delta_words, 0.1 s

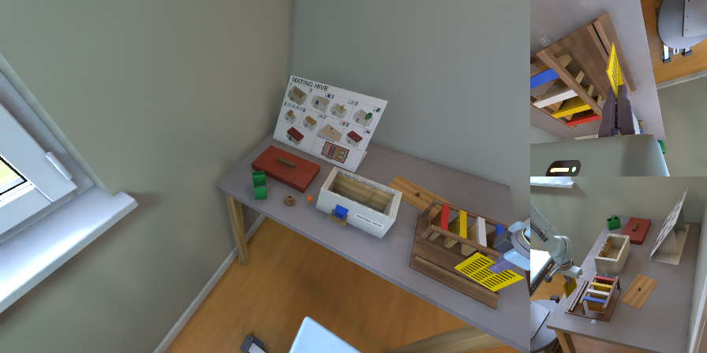R 533 508 204, 0 100 0, -68 0 -74, 1. Base. Camera 640, 0 72 70, 100 0 0

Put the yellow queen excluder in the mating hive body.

R left 19 up 22 away 23 cw 11 close 1 B500500500
